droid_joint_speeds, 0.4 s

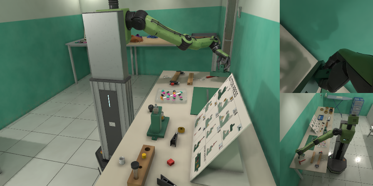R joints 28 54 44 -94 54, 304 -716 110, -49 9 -86, -18 -98 0, 24, tips 19 27 124, 24 67 125, 6 65 125, -10 43 56. Torso joints 763. Base. Camera -1223 -631 574, 85 33 -41, 33 -94 -6

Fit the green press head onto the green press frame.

[-0.11, -0.11, 0.82, -0.32, -0.30, 0.90, -0.003, 0.000, 0.000, 0.000, 0.000, 0.000, 0.000, 0.000, 0.000, 0.000, 0.000, 0.000, 0.000, 0.000, 0.000, 0.000]
